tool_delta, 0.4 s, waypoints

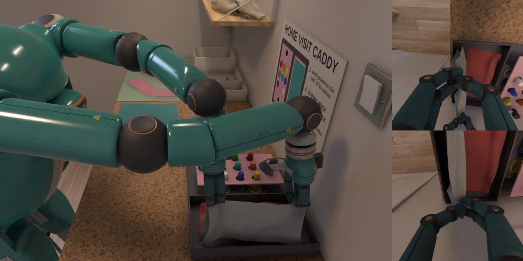R 247 503 518, 18 98 1, -5 0 100, 0, tips 0 4 141, 12 13 145, -12 16 145. L 54 477 496, 12 99 -11, -6 12 99, 0, tips 0 2 140, 12 2 141, -12 8 143. Base. Camera 1411, 1 52 85, 100 -3 0

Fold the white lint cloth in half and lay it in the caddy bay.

R499501508495498500500t500520486i500479491m500483494 L498503507505500500500t500485490i500511494m500515490 B500500500
